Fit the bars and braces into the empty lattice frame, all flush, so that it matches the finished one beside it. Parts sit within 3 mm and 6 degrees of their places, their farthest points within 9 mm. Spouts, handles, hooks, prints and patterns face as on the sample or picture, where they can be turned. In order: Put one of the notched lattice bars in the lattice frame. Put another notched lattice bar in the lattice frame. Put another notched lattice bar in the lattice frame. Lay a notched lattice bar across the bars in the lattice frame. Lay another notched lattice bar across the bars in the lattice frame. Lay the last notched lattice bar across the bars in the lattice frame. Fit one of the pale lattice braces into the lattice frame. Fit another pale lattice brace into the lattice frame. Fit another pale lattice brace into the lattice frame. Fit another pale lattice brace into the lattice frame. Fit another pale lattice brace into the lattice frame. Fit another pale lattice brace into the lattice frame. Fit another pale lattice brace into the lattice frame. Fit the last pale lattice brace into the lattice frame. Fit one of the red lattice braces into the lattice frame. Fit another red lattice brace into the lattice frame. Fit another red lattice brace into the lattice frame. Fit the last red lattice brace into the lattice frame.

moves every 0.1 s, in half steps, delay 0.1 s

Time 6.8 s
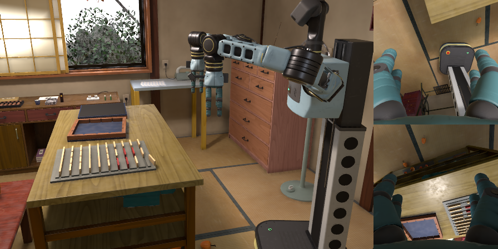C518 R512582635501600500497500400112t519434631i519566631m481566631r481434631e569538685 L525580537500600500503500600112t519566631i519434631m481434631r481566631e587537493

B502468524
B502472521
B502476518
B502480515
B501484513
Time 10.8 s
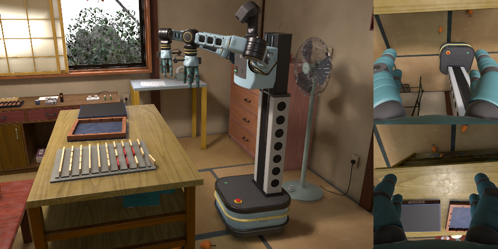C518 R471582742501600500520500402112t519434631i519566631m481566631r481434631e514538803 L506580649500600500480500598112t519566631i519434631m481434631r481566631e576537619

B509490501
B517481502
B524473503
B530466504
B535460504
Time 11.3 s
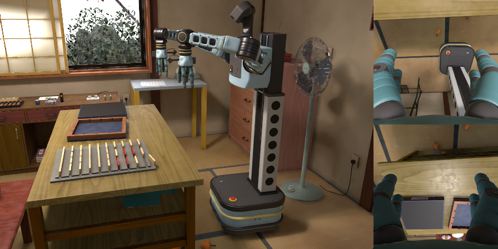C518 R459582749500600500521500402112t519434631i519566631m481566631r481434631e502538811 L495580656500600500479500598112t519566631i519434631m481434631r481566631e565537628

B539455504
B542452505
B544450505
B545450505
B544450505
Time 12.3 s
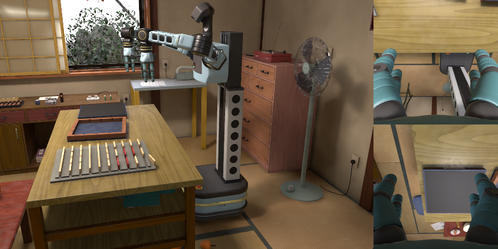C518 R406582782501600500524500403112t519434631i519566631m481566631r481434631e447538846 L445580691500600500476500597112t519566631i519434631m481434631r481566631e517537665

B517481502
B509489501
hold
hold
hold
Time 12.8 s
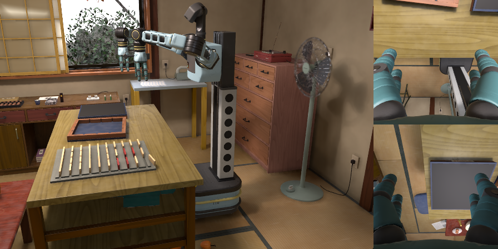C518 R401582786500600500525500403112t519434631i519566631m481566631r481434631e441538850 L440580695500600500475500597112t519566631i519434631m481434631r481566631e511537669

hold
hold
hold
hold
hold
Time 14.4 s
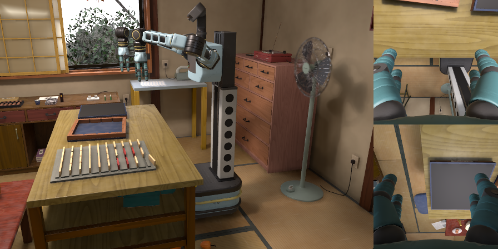C518 R401582786500600500525500403112t519434631i519566631m481566631r481434631e441538850 L440580695500600500475500597112t519566631i519434631m481434631r481566631e511537669

E551491
hold
hold
hold
hold
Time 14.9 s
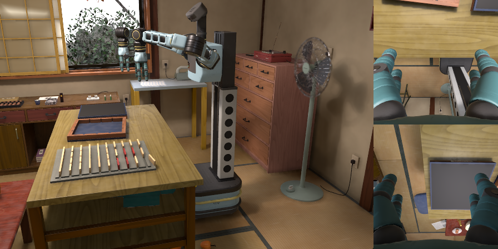C518 R401582786500600500525500403112t519434631i519566631m481566631r481434631e441538850 L440580695500600500475500597112t519566631i519434631m481434631r481566631e511537669

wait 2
R500504502496502501500t500505500i500495500m500495500r500505500 L491504510503498503500t500495500i500505500m500505500r500495500
R494510500491504502500 L481512518507498506500
R487522501485506502500t500505500 L465522532512496509500t500495500i500505500m500505500r500495500
R484532500481506503500t500503501i500496501m500496501r500504501 L450532541515494512500t500497500i500505501m500505501r500495501
R479542501474508506500t500514502i500479503m500479503r500521503 L440546551518492517500t500486503i500521504m500521504r500479504
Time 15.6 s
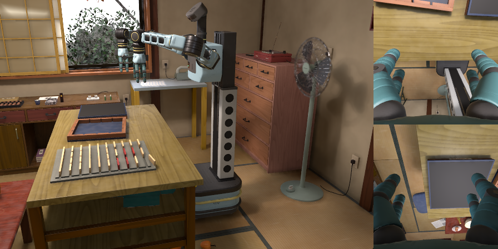C518 R399585785499600494522494403104t519440632i519560631m481560631r481440631e441540853 L435583699496600506474493596104t519560631i519440631m481440631r481560631e508538670

R477552500471510507500t500504501i500493502m500493502r500507502 L432556557522492520500t500494501i500509502m500509502r500491502
R475560500469512509500t500512501i500480502m500480502r500520502 L427564560523492522500t500487502i500520502m500520502r500480502
R476566498469512509500t500493498i500509497m500509497r500491497 L424570563523492522500t500507498i500490497m500490497r500510497
R476574498469510509500i500511497m500511497r500489497e502544542 L424578563523490522500
R476580498469510509500 L425584561523490524500
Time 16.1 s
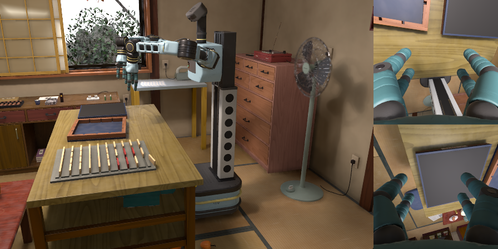C518 R393598784493596473515474405092t519444632i519553633m481553633r481447633e440549862 L419597711482596520470475592092t519555632i519448633m481448633r481553633e500544672

R476586498470510511500 L426590562523490524500e459540516
R476590498470512511500 L427594560522492526500e458544518
R478590498472510512500 L432594557521492524500
R480584499475510510500 L440588551517492523500
R484568500480508507500 L455570540514494518500
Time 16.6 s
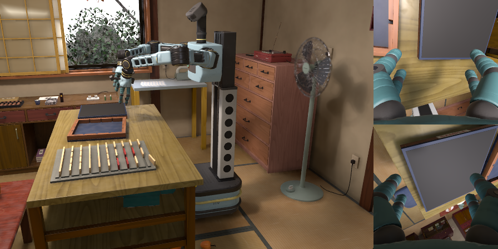C518 R388616783483588455511457411102t519441631i519559631m481559631r481441631e442559869 L403616723466588532470457585102t519559631i519441631m481441631r481559631e492553676

R490548499486506507500 L468550529511496513500
R496528499 L483530516
L492514506503498505500
hold
hold
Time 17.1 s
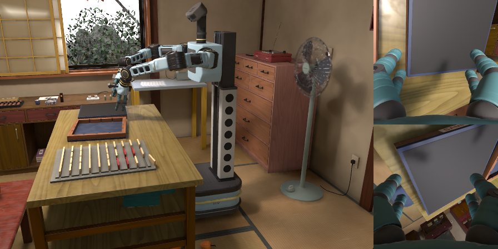C518 R386623783480584450510451413102t519441631i519559631m481559631r481441631e442563871 L399623727461585536471452582102t519559631i519441631m481441631r481559631e489557678

hold
hold
L504498501
R504498501 L504496501
hold
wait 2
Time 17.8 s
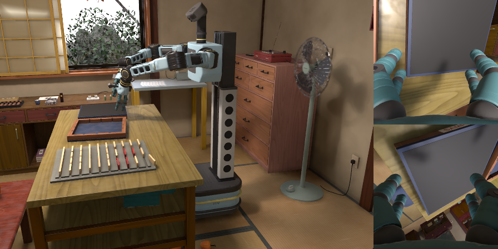C518 R386622783480584450510451413102t519441631i519559631m481559631r481441631e442563871 L399622727460585536471451582102t519559631i519441631m481441631r481559631e489557678

R500516498 L501518496
R497536497 L498538493
R497552497 L498554493
R499556498 L499556498
R503550495e497518487 L500550506
R505542489e493514480 L501540513
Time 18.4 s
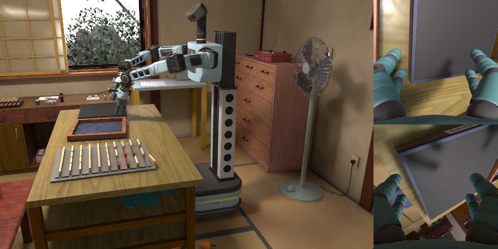C518 R385631782480585450510451413102t519441631i519559631m481559631r481441631e442567869 L398631726460585536471451582102t519559631i519441631m481441631r481559631e488562679

R507528481 L499528518
R508516475 L498516524
R508506475 L496506526
R508502477 L496502524
L497500518
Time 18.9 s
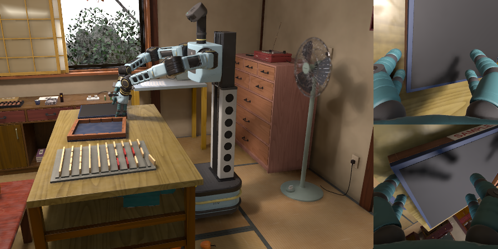C518 R386636778480585451510452413105t518438630i519559631m481559631r481441631e440568865 L397636730460585536471452583102t519559631i519441631m481438630r481559631e485563681

R505500489t501505502 Lm500505502
Rt501508503 Lm500509503
Rt501510503 Lm500511503
Rt501511503 Lm500513504
Rt501512503 Lm500514504
R506496493t501513504 L503496505503498503500m500516505
R506490493t501514504 L503490505i500502501m500517505
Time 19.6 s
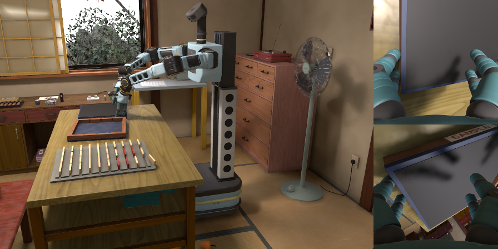C518 R386636777480585452511453412107t518435629i519559631m481559631r481441631e440568864 L397636731461585535471453583103t519559631i519440631m481434629r481559631e485563682

R504478493495502503500t501515504 L501478504503498505500m500519505e501484496
R504462493495502505500t501516504 L500462506502500507500i500501500m500520505e503480497
R502442492494502507500t501517504 L499442506500500508500i500501500m500522505
R500426494494500509500t501518504 L497428505499500510500m500524505
R494414492493500511500t501519504 L490414506499498512500m500525505
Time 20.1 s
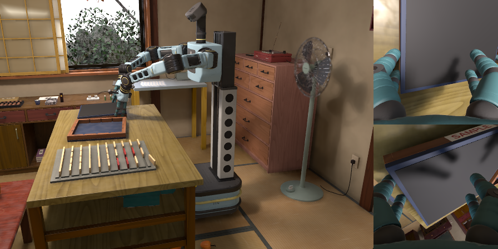C518 R386630777477584451511452413107t519436630i519559631m481559631r481441631e441565867 L397630731458584534473452583103t519559631i519440631m481433629r481559631e486559680

R488404489495500513500t500520504 L484404504500498515500i500502500m500527505
R481398487495500513500 L477398502500500515500m500528505
R473396485494502515500t499521504e498466493 L471398501500500515500m500530505
R467398485492502515500e495468486 L463400499500500516500m500531505
R461402484492500515500t499521504e496466483 L457402499500500516500i500499500m500533505
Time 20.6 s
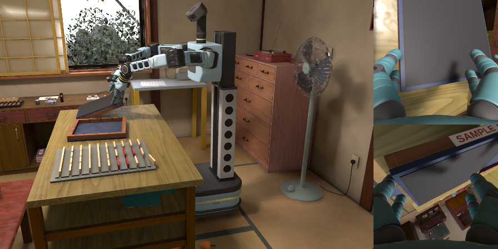C518 R381612776470581449516452414105t519438630i519559631m481559631r481441631e441558867 L392612729450580533477451584101t519559631i519442631m481434629r481559631e488552679

R455406480492500515500t500522504e494474476 L451406498500500516500m500534505e484478521
R450408479494500515500t500522503 L447408499500500516500m500535504
R446412478494500515500t500522503 L441412497500498516500m500536504
R442418477492500516500t500522503 L437418496500498516500m500537504
R437424474492500516500t500522503 L431426495500500516500m500538504
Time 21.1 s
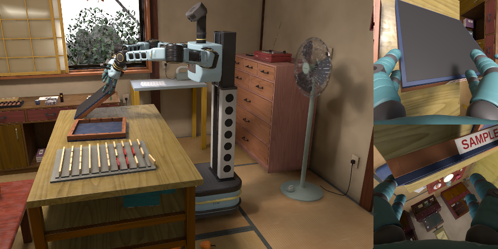C518 R370594774462576448521452415103t519440631i519559631m481559631r481441631e440553862 L381594727442576530482452586102t519559631i519441631m481435629r481559631e485547684

R433430473492500516500t500522503 L427432494499500518500m500539504
R433438473492502515500 L427440496502500517500m500540503
R437448474493502513500t500522503 L431450497502500517500m500540503
R449460475493500511500t500522503 L442460500502500515500m500541503
R462470478492500508500 L456472503m500541503
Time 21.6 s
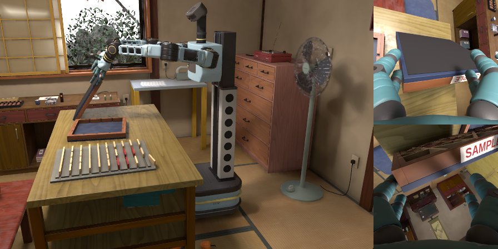C518 R356582771455571446526453416102t518440631i519559631m481559631r481441631e438552850 L367582723436571529487453587102t519559631i519441631m481437630r481559631e477548693

R478480482492500506500 L471482507m500541503
R491488485t500523503 L485488511505500505500m500541502
Lm500541502
Lm500542502
L500496516505500503500
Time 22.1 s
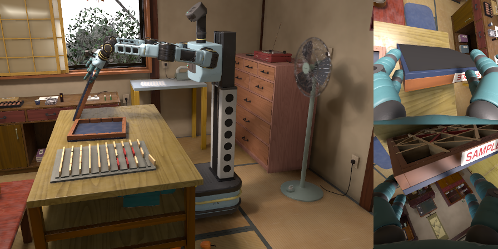C518 R351579770453569446527453416102t518440631i519559631m481559631r481441631e437552847 L362579722433569528488453587102t519559631i519441631m481439630r481559631e475548697

hold
Lm500542501
Rt501523503 Lm500543501
R513498489494500499500 L508500518506500501500
R523502491495500497500 L517504521507500498500
R538510495496500493500e502498523 L533510525507500496500m500544501
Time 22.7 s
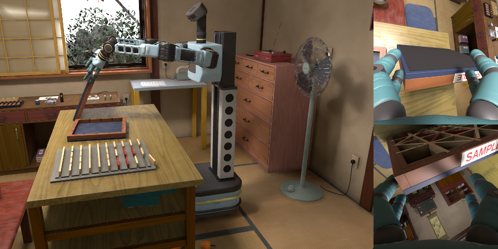C518 R351579770452570446527453416102t519440631i519559631m481559631r481441631e437552848 L362579722433569527487453588102t519559631i519441631m481439630r481559631e476548696

R552520499496498491500t500524503 L545520526508502494500
R566532500497498489500 L561532530508502492500
R576542503497498487500 L568542532509502490500m500545501
R578552503498498485500 L572552533509502488500
R578558503498500485500 L570558532512500486500
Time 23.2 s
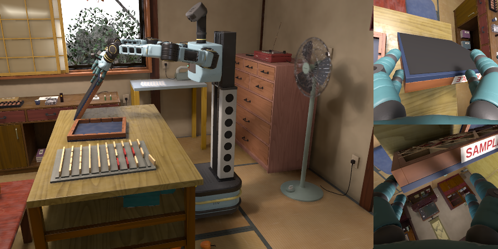C518 R362585773457573447524453415102t518440631i519559631m481559631r481441631e439552858 L373585724438573528484453587102t519559631i519441631m481440631r481559631e482547687

R574564502498500485500t501524504 L566564531512500486500
R570568501496498483500e508518533 L562570530512500486500e521512474
R566572500496498483500t502525504 L559572529509502488500
R562576501496500483500 L555576528509502488500
R556582500498500485500t502527504 L549578527510500486500
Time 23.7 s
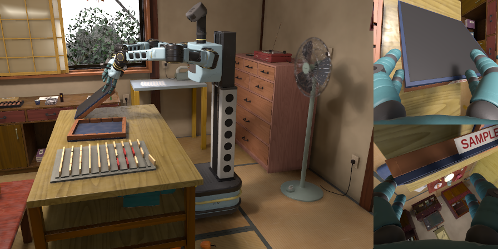C518 R375600775465578449519452414104t518439631i519559631m481559631r481441631e441555866 L386600727445578530479453586102t519559631i519441631m481440631r481559631e487549680

R550584498498500485500t501527503 L545582526510500486500
R545588495498500485500t501528503 L537586524510500486500
R538588495498500483500e497530495 L533588523509500488500m500546500
R533586492496500484500 L526584519509500488500
R527578490495500486500t501528503 L520578519509498490500
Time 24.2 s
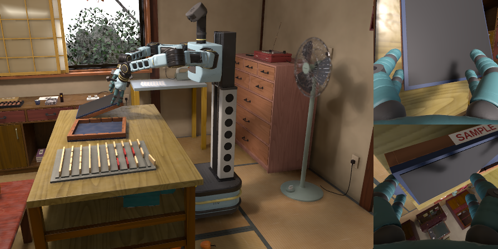C518 R384619778473583451514453413103t519439631i519559631m481559631r481441631e441561868 L395619729454582532475453584102t519559631i519441631m481439631r481559631e488556679

R521566491497502489500 L514566518508498492500
R515556489496502491500t500529503 L508554517508498494500
R511540488496502493500 L506540516508498494500
R509530488496502493500 L502528515
R507518487 L502516515505498497500
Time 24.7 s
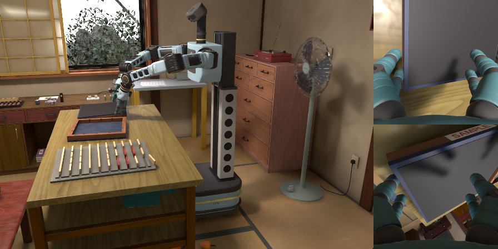C518 R386632778478585452511453412103t518440631i519559631m481559631r481441631e441567866 L397632730459585534472453584102t519559631i519441631m481439631r481559631e486561680

R508510485 L500508515
Rt501529503 L500502515
hold
hold
Rt502529502
